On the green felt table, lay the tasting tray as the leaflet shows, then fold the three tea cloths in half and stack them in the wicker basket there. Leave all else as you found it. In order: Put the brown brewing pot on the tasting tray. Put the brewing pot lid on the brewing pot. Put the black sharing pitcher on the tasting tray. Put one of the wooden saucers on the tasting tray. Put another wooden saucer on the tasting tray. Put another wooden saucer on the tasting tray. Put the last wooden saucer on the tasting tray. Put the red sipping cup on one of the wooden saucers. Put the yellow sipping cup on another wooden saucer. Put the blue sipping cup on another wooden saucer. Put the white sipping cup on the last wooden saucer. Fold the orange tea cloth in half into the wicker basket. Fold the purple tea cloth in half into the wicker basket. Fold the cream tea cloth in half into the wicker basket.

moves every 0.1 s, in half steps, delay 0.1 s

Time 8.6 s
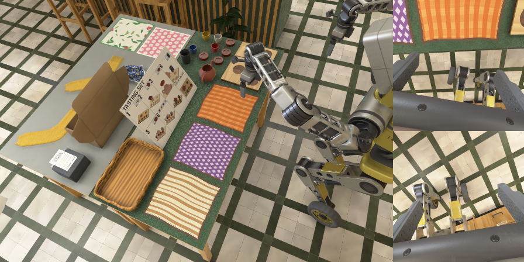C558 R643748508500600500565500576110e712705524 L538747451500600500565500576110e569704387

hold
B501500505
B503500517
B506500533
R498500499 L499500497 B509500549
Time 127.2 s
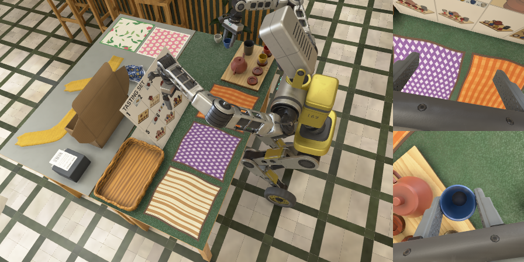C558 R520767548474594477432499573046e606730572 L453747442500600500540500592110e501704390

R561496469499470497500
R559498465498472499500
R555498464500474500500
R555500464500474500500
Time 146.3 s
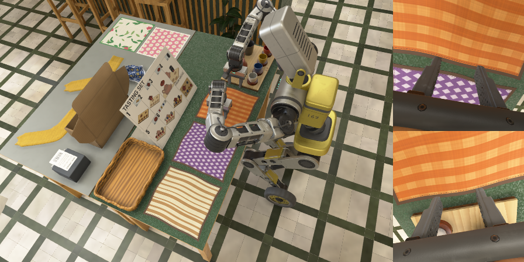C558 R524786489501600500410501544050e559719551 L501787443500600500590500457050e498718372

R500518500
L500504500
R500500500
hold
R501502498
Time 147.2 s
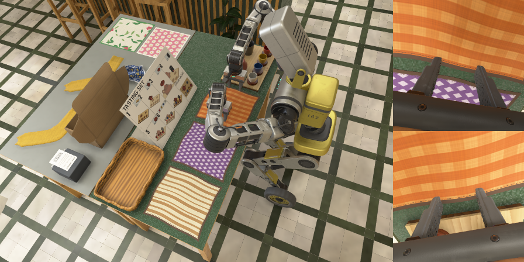C558 R524792489500600500410500543050e558721551 L501792442500600499590499457050e497720373

R501524498 L500522500e497502505
R500522500 L500522500
R500516500 L500516500
R500512500 L500512500
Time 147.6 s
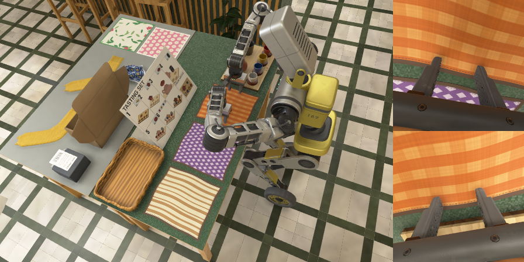C558 R524796489500600500410500543050e557723550 L501796442500600500590500457050e496721374

R500510500 L500508500
R500510500 L500508500
R500508500 L500508500
R500508500 L500508500
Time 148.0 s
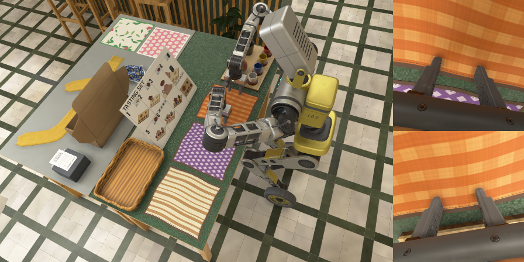C558 R524798489500600500410500543050e556724550 L501798442500600500590500457050e496722374

L500506500
hold
hold
R500506500500500500495 L500506500500500500495
hold
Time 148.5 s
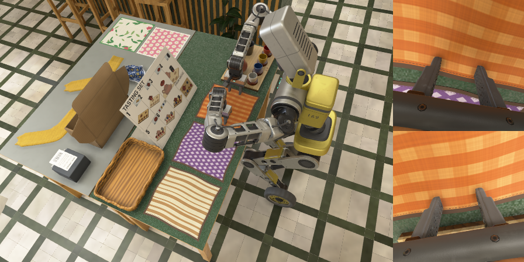C558 R524798489500600500410500543048e556724550 L501798442500600500590500457050e496722374

hold
hold
R499504502500500500494 L500506500500500500494
hold
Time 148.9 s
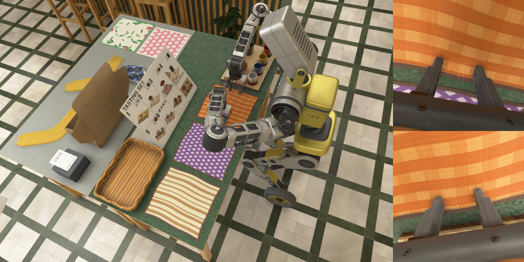C558 R524798489500600500410500543040e556724550 L501798442500600500590500456040e496722374

hold
hold
R499504502500500500494 L498506499501500498494
hold
hold
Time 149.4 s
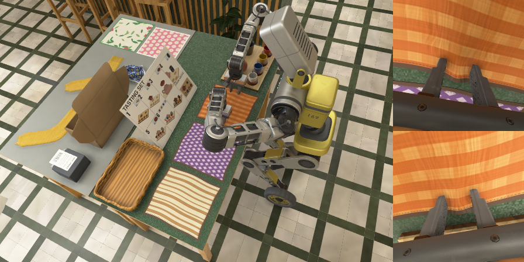C558 R524798489500600500410500543035e556724550 L501798442500600500590500456035e496722374

hold
R499504502500500500495 L500506500498500499495
hold
hold
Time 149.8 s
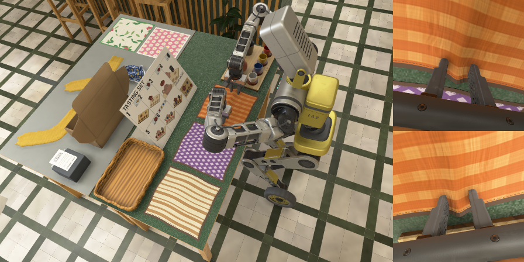C558 R524798489500600500410500543030e556724550 L501798442500600500590500456031e495722374

L501506498500500500500
R499504502500500500494 L501506498500500500494
hold
hold
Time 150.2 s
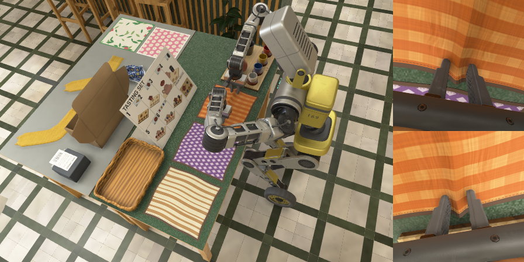C558 R524798489500600500410500543025e556725550 L501798442500600500590500456025e496722374

hold
R499504502500500500495 L500506500500500500494
hold
hold
hold
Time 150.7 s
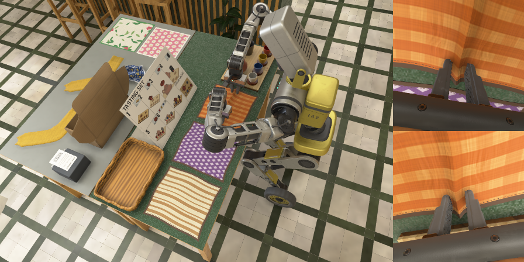C558 R524798489500600500409500542020e556725550 L501798442500600500590500456020e496722374

R499504502500500500494 L500506500498500499495
hold
hold
hold
R500506500500500500495 L498506499501500498494
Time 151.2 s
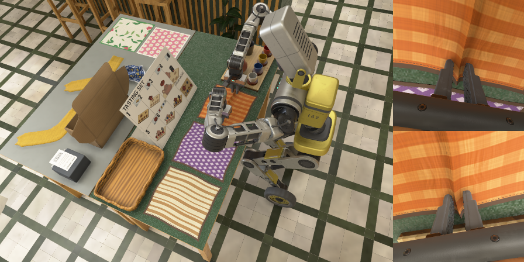C558 R524798489500600500409500542015e556725550 L501798442500600499590500456016e495722374

hold
hold
hold
R499504502500500500497 L501506498500500500497
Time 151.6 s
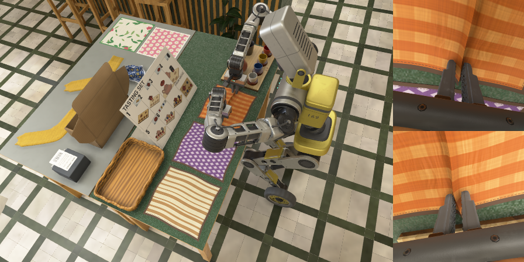C558 R524798489500600500409500542011e556725550 L501798442500600500590500456010e496722374

R499504502500500500497
hold
hold
R500504500500500500497 L501506498498500499497
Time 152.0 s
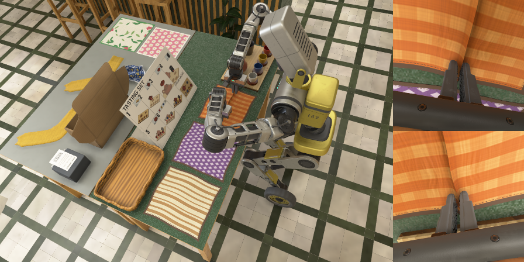C558 R524798489500600500409500542006e556725550 L501798443500600500590500456005e496722374

hold
hold
hold
R499504502500500500497
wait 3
R499496502501502498500 L501496498500498500500
R499486502 L501488498
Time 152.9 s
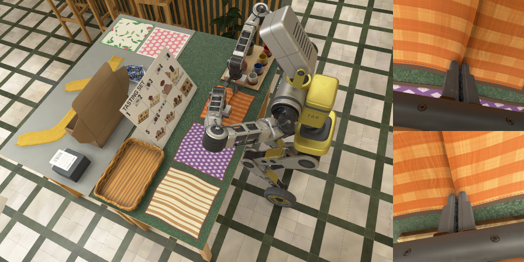C558 R524798489500600500410500543002e556724550 L501798442500600500590500457002e496722374

R499480502 L501480498
R499476502 L501476498
R500470500 L500470500
R500464500 L500466500
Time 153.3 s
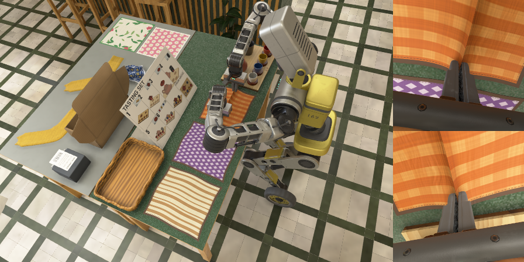C558 R524792489500600500410500543002e558722551 L502792442500600500590500457002e497720373

R500462500e509476496 L500462500
R500462500 L498462499e512480495
R500462500 L498462499
R500462500 L500460500
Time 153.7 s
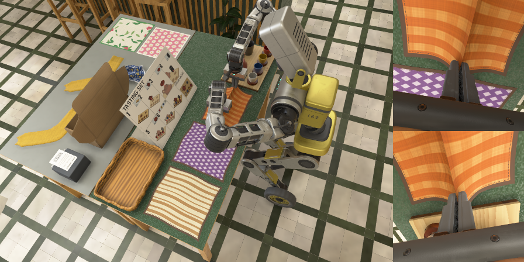C558 R524785489500600500410500543002e560718550 L501785442500600500590500457002e499716371

R500462500 L500462500
R500462500 L500462500
R500460500 L500462500
R502462501 L500462500
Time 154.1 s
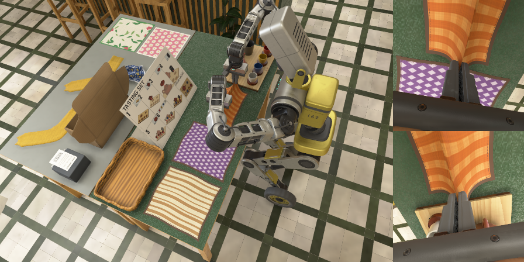C558 R524775489500600500410500543002e561715550 L501775442500600500590500457002e501714371

R500462500 L500462500
R500462500 L500462500
R500464500e508480493 L500462500e509482500
R500464500 L498464499e509482500
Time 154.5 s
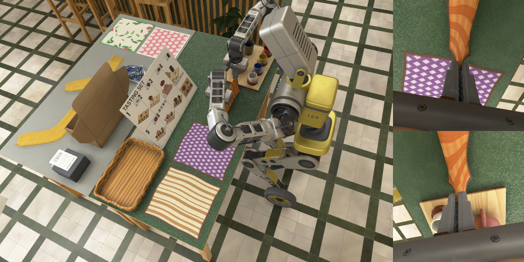C558 R524768489500600500410500543002e563711549 L502768442500600500590500457002e502711370

R500466500 L500466500e509486500
R500466500 L500466500e506490501
R500466500 L500466500e506488501
R500464500 L500466500500498500500e506488501
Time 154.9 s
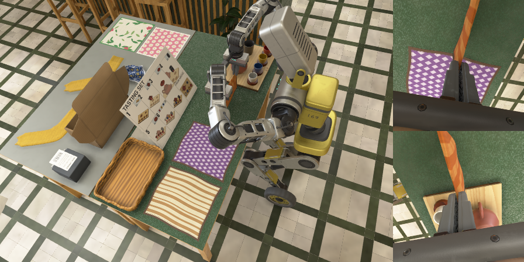C558 R524760489500600500410500543002e564708548 L501760442500600500590500457002e504708370

R500466500 L500466500e508488502
R500468500 L498468499e508490502
R500480500 L500480500
L500494500
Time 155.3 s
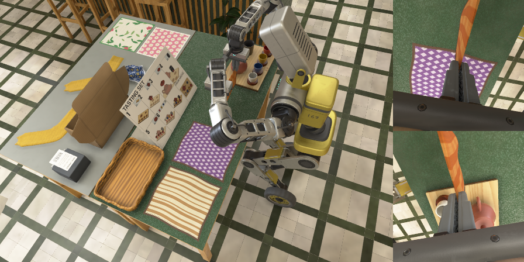C558 R524754489500600500410500543002e565706547 L501754442500600500591500458002e505706371

hold
hold
hold
hold
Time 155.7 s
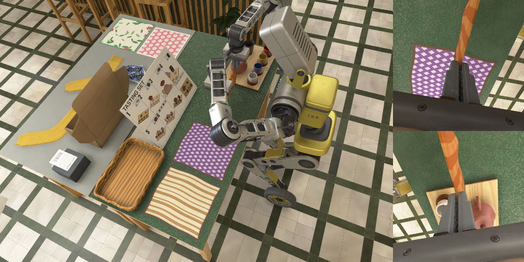C558 R524754489500600500410500543002e565706547 L501754442500600500591500458002e505706371

hold
hold
hold
hold
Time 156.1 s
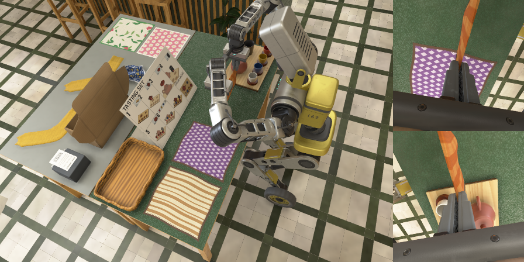C558 R524754489500600500410500543002e565706547 L501754442500600500591500458002e505706371

hold
hold
hold
hold
hold
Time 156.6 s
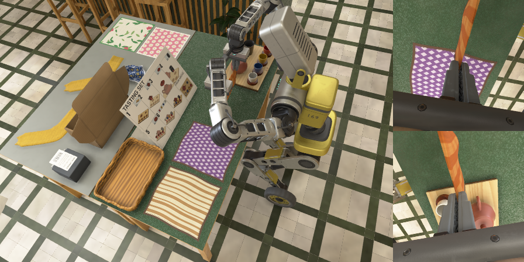C558 R524754489500600500410500543002e565706547 L501754442500600500591500458002e505706371

hold
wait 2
B499500502
B499500506
B498500513
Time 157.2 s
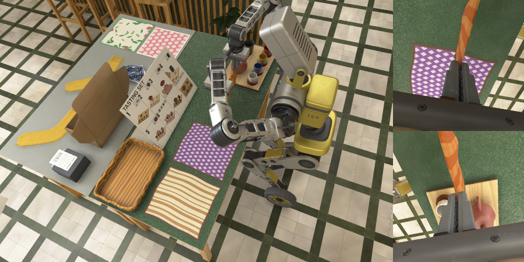C558 R523754488500600500409500542002e565706547 L502754441500600500591500458002e506706370

B498500521
B497500528
B496500535
B495500541
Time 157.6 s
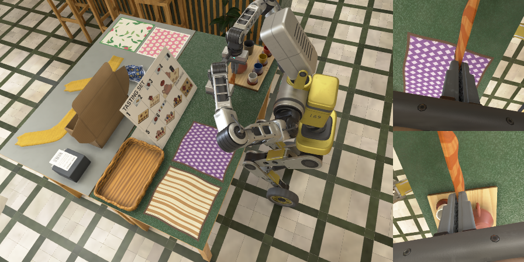C558 R521754482500600500406500535002e558706543 L503754434500600500594500466002e513706363

B494500547
R498500499 L499500497 B494500553
B493499559
B493499564
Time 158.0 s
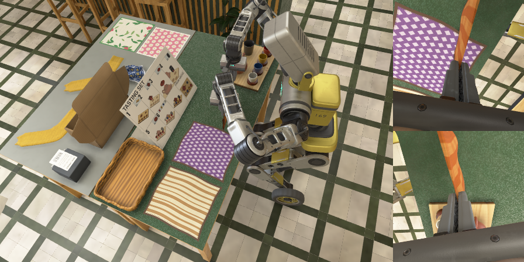C558 R518754467500600500402500518002e545706535 L509754416500600500599500483002e529706350

B492499569
B492500573
R501500498 B491500576
B491499579
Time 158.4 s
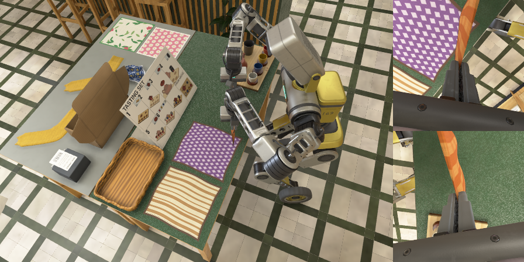C558 R519754448500600500400500496002e530706521 L521754397500600500600500505002e554706336

B491499582
B491499584
L501500498 B490499585
B490499586
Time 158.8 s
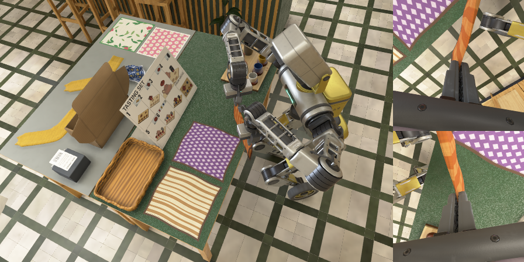C558 R523754430500600501403500474002e517706502 L536754380500600500596500526002e586706328

B490500586
B490500585
B490499584
B491499583
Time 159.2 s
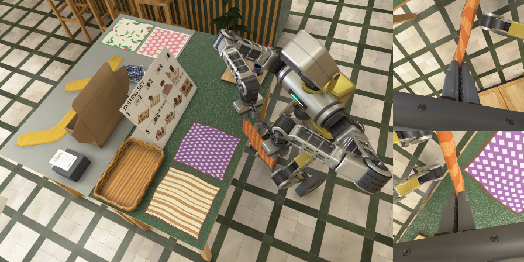C558 R533754411500600501413500451002e509706479 L559754366500600500587500550002e620707328

B491499580
L500500500 B491499577
B492499573
B492500570
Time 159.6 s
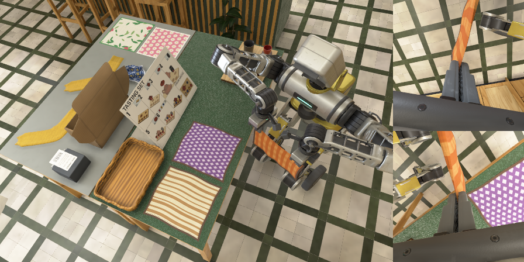C558 R547754395500600500428500430002e507706457 L584754358500600500571500570002e649706336

B493500565
B493500560
B494499554
B494500549
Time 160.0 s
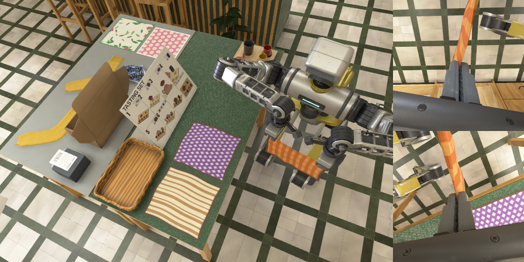C558 R558754387500600500440500420002e509706439 L600754357500600500559500581002e671706346

R499500502 L498500499 B495500543
B496500536
B497500529
L499500502 B498500523
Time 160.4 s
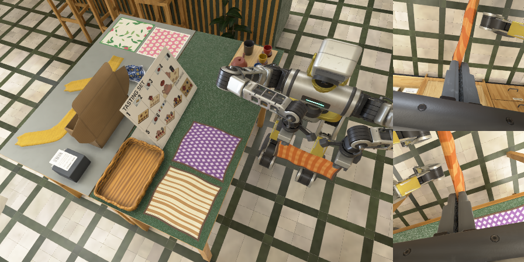C558 R566754383500600500449500414002e512706429 L611754357500600500550500587002e683706355

B498500516
R497500501 L497500501 B499500508
B502500502
B510500500
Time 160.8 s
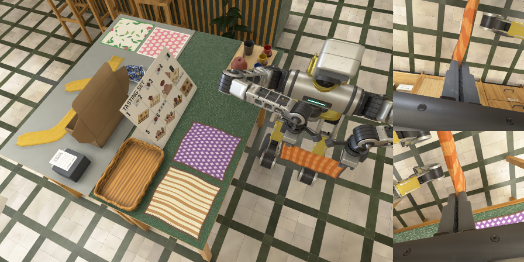C558 R568754381500600500452500412002e512706426 L613754357500600500547500588002e685706357

L501500498 B521500500
B533500500
B544500500
B552500500
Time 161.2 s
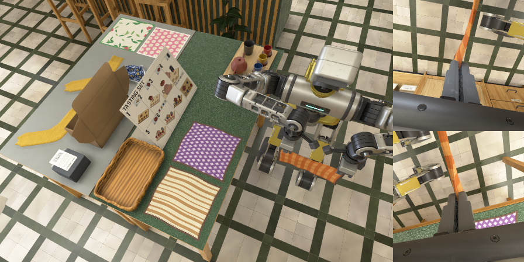C558 R563754370500600500452500412002e507706415 L608754346500600500547500588002e680706345

B559500500
B564500499
B567500499
B567500500
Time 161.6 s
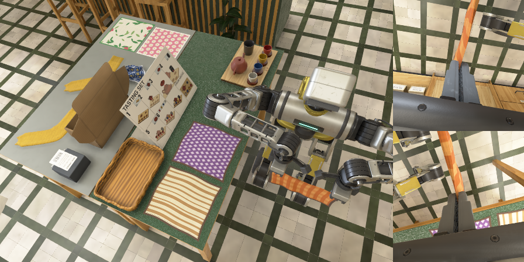C558 R550754346500600500452500412002e495706391 L596754322500600500547500588002e667706321

B566500500
B563500500
B558500500
B551500500
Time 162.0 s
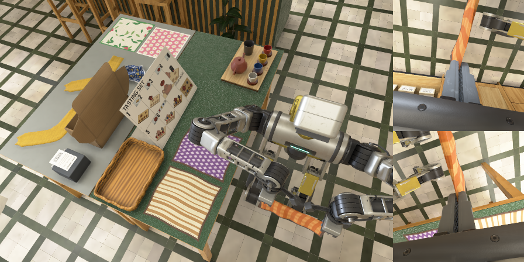C558 R538754322500600500452500412002e482706367 L583754297500600500547500588002e655706297

B543500500
B533500500
B522500500
L501498503500500500500 B511500499
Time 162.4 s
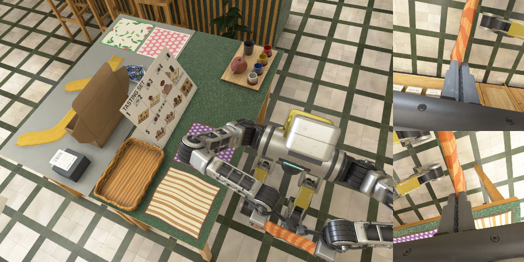C558 R531754308500600501452500412002e475706354 L576754284500600500547500588002e648706284

B503500497
B500500492
L500500500 B502500484
B505500476
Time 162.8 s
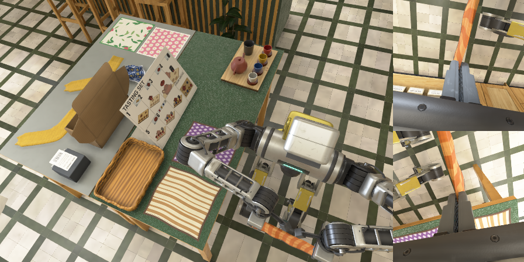C558 R529754309500600500450500413002e474706355 L574754283500600500550500587002e645706281

R498500499 B507499468
B507499461
B508500454
R499500502 B510500448
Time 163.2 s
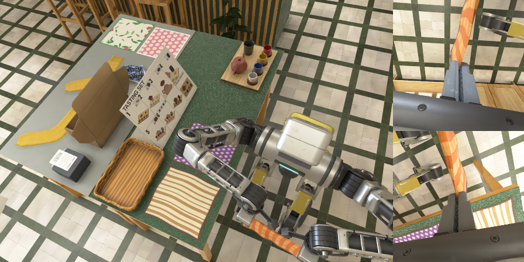C558 R520754313500600500441500420002e471706365 L562754282500600500559500581002e632706272

L498500499 B511500441
R497500501500502500500 B512499436
B512499431
B513499427
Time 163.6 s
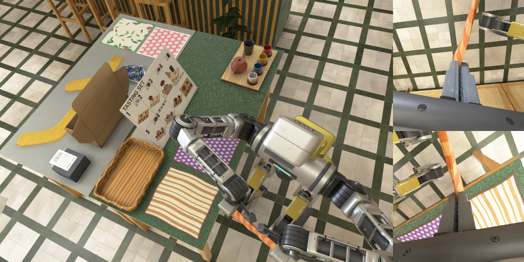C558 R506754321500600500426500433002e468706381 L541754283500600500573500569002e609706260

L500500500500502500500 B513499423
B514499420
B515499418
B515499416
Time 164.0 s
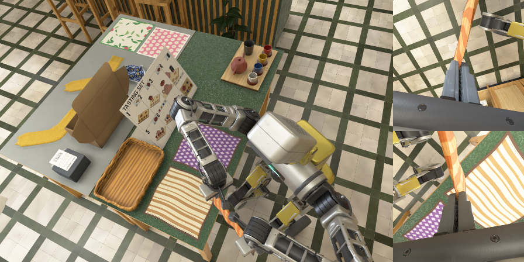C558 R492754335500600500412500452002e468706403 L517754290500600500587500549002e577706251

B515499415
B515499415
B515499416
B515499417
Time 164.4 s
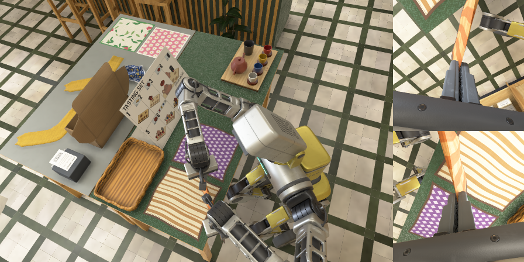C558 R479754355500600500402500478002e474706424 L490754305500600500597499522002e542706251

B515499419
B514499422
B513499426
B512499430
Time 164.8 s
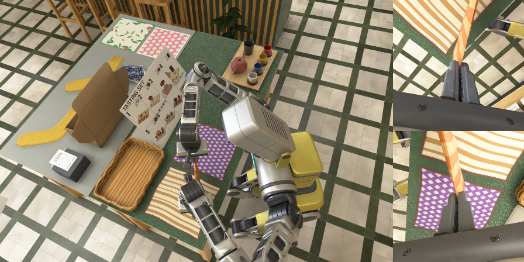C558 R473754372500600500400500498002e485706442 L474754320501600500600499502002e510706258

B512499434
B511499439
B510499445
B508500452
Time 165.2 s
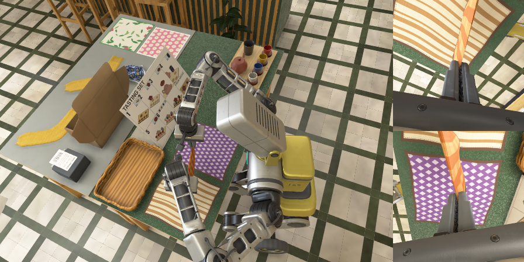C558 R472754387500600500401500517002e496706455 L463754337500600500599500484002e487706269

L501500498 B507500459
B506500466
R500500500 B505500473
B504500481
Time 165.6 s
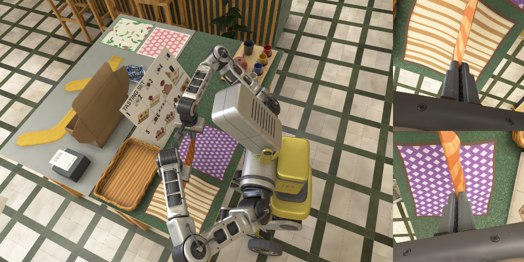C558 R472754396500600500404500527002e503706461 L458754347500600500596500473002e474706277

R501500498 B502500489
L499500497500498500500
hold
L501500498500500500500
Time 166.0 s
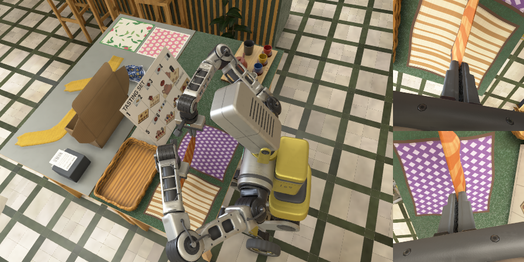C558 R472754398500600500404500529002e504706462 L457754348500600500596500473002e472706278

hold
hold
R500500500
hold
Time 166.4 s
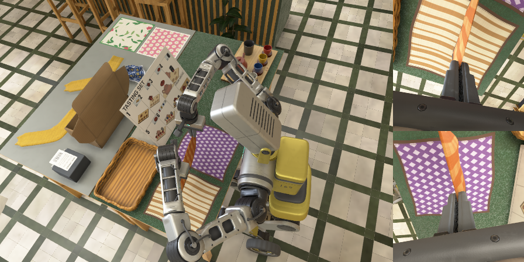C558 R472754398500600500404500529002e504706462 L457754348500600500596500472002e472706278

hold
hold
hold
hold
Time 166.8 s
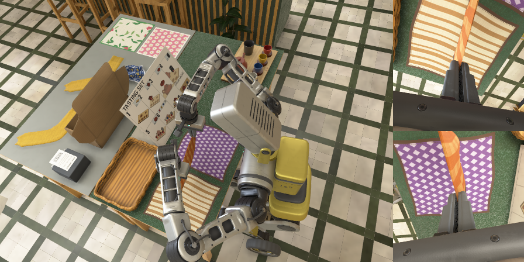C558 R472754398500600500404500529002e504706462 L457754348501600500596500472002e472706278

hold
hold
hold
R485496494501502503500 L480496494501502503500
